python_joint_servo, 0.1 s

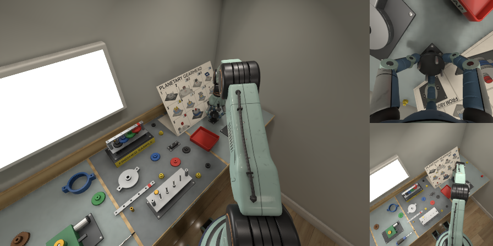R joints 46 53 66 7 55 -64, 424 -465 56, 0 -1 -100, 97 24 0, 51, tips 0 -34 146, 29 16 146, -29 17 146. Torso joints 267. Base. Head -43 46. Camera 32 154 715, 50 -48 -72, -69 -73 0
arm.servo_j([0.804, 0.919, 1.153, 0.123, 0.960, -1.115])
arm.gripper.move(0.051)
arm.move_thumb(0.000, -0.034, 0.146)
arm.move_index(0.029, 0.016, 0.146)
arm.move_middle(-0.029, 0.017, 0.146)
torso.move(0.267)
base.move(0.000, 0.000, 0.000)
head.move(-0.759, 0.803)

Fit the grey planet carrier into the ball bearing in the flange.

arm.servo_j([0.814, 0.839, 1.222, 0.117, 0.937, -1.095])
arm.gripper.move(0.037)
arm.move_thumb(0.000, -0.017, 0.140)
arm.move_index(0.009, 0.005, 0.138)
arm.move_middle(-0.008, 0.004, 0.137)
head.move(-0.757, 0.803)
